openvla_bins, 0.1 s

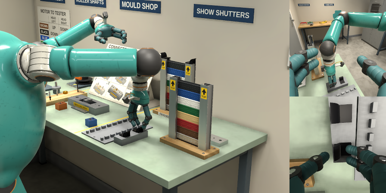R -20 111 1664, -1 95 30, -68 -22 70, 29, tips 0 -24 145, 12 22 146, -12 23 146. L -129 -234 1705, 39 46 -80, -92 17 -35, 70, tips 0 44 146, 12 -43 147, -12 -43 147. Base. Camera 652, 0 -96 -29

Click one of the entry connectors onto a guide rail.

128 130 129 128 128 128 60 128 128 128 128 128 128 128 128 128 128 128 128 128 128 128 142 128 128 128 128 128 128 128 128 128 128 128 128
